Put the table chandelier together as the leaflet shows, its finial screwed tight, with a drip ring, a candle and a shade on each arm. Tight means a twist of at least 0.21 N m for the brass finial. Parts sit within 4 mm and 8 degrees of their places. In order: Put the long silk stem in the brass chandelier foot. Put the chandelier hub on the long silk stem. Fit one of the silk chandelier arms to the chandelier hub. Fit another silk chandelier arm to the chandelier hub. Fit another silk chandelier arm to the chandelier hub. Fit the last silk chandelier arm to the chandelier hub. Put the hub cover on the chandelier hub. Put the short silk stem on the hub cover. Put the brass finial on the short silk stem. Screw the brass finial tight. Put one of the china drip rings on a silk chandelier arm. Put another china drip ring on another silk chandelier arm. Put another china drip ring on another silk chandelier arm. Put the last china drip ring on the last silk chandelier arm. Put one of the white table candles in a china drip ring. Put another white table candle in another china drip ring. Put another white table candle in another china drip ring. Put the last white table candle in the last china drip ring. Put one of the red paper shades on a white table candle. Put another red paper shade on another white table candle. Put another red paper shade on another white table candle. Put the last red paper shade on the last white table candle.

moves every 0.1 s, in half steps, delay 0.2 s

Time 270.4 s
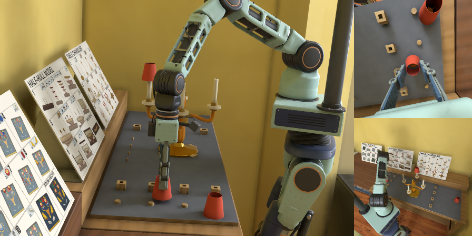C515 R499632585500600500508500400044e536508643

R508422564500502500500e524436563
R507420574
R508420576501502497500
R509422577501504497500
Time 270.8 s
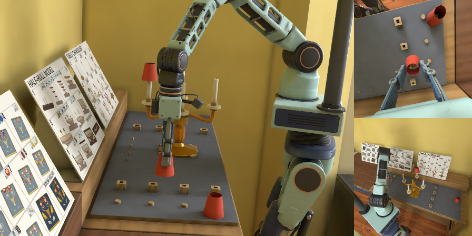C515 R500616598499600500507500400044e542494656

R508422580
R510424579
R508424580501502497500
R507426578
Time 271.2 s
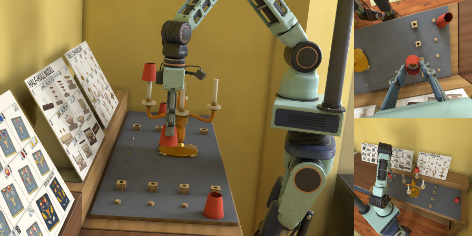C515 R501598615499600499505499400044e553481669

R508426580501502497500
R510426582502504499500
R510426582
R508428583
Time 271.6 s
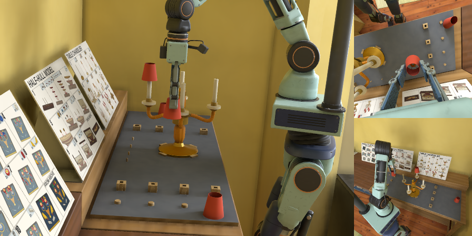C515 R503582633499600499503499400044e567471678

R508432583501502497500
R508438580
R508448571
R505470552
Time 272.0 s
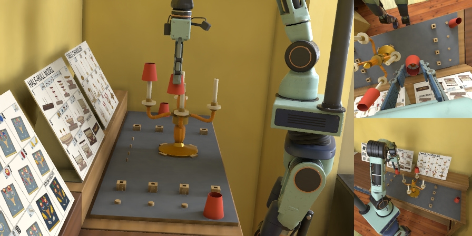C515 R504567651500600499502499400044e581465681

R502490529
R500500514
hold
hold
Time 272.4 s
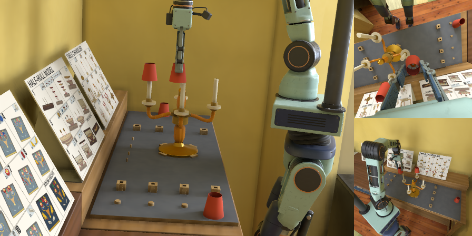C515 R505563658500600499502499400044e585464681

hold
hold
R503502505505500497500
R508502512513500494500
